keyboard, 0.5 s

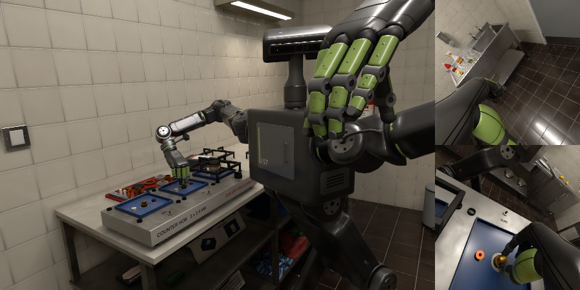R -168 394 1132, 1 100 -2, 61 -2 -80, 3, tips 12 34 125, 18 59 125, 7 45 72, -10 41 63, -22 40 57. L 146 48 311, 0 100 0, 89 0 46, 96, tips 15 12 123, 21 -106 124, 4 -106 125, -13 -107 122, -28 -104 102. Base. Camera 1350, -1 21 98, 100 6 0

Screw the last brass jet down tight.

R> z7 thumb -1 -13 1 index -2 13 2
